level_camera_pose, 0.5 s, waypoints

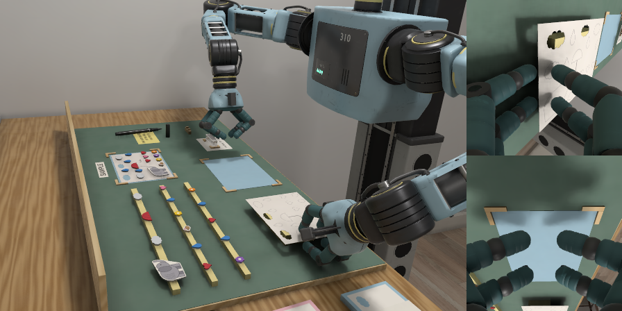R 6 388 1057, 10 97 -24, 93 0 38, 20, tips 19 -18 109, 19 18 109, -19 18 109, -19 -18 109. L 166 411 666, -29 63 72, -23 -78 58, 13, tips 19 14 131, 19 -15 131, -19 -15 131, -19 15 131. Base. Camera 451, 2 37 93, 100 -5 0
R501597514510597476593500538020t500500500i500500500m500500500r500500500 L541603417471563572477422558013t500500500i500500500m500500500r500500500 B500500500

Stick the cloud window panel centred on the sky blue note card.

R502597514510597476593500538019t500501500 L540603418471563572476423559007t500494500i500504500m500504500r500495500
